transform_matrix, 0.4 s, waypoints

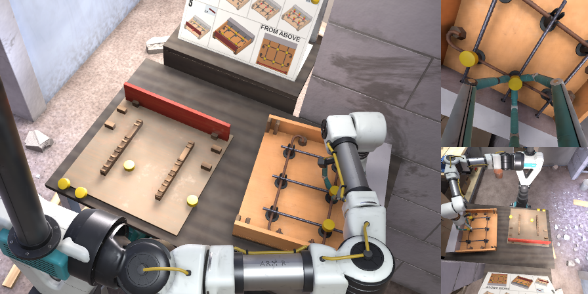R 547 -516 73, 1 0 -100, 100 8 1, 26, tips 0 -18 199, 18 10 199, -17 10 199. Base. Camera -236 -400 1243, 55 16 -82, 37 -93 6
matrix: -0.075 0.997 0.007 0.547 0.997 0.075 -0.003 -0.516 -0.003 0.006 -1.000 0.073; gripper: 0.026; thumb: 0.000 -0.018 0.199; index: 0.018 0.010 0.199; middle: -0.017 0.010 0.199
base: 0.000 0.000 0.000

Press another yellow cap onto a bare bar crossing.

matrix: -0.075 0.997 0.001 0.546 0.997 0.075 -0.001 -0.516 -0.001 0.001 -1.000 0.076; gripper: 0.011; thumb: 0.000 -0.012 0.197; index: 0.002 0.004 0.194; middle: -0.001 0.005 0.194
